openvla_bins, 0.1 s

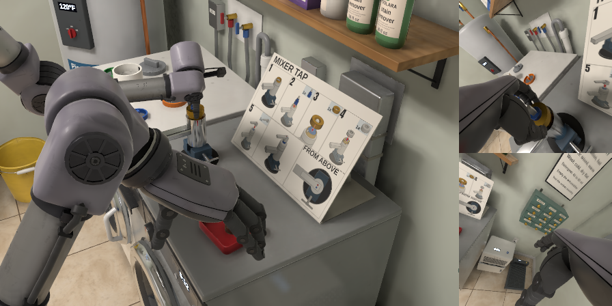R -29 102 572, 1 81 59, 99 -9 12, 96, tips 15 -12 123, 26 105 124, 5 106 125, -16 106 122, -40 102 103. L -94 -123 1276, 4 80 60, 18 59 -79, 40, tips 14 -19 124, 23 -74 125, 5 -74 125, -12 -43 56, -28 -40 50. Base. Camera 822, -1 -81 -59

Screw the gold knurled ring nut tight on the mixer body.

128 128 128 128 128 128 255 128 128 128 128 128 128 128 128 128 128 128 128 128 128 128 129 128 128 128 162 156 68 126 138 132 128 123 130 128 124 130 128 128 128 128 128 128 128 128 128
